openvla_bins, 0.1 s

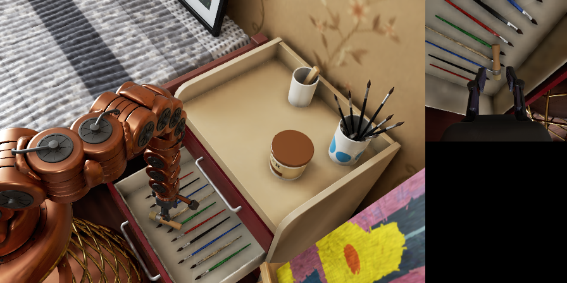R -142 231 1351, -2 59 81, -39 74 -55, 42. Camera 1369, 1 -56 -83

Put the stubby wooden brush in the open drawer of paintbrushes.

129 120 118 128 128 128 217
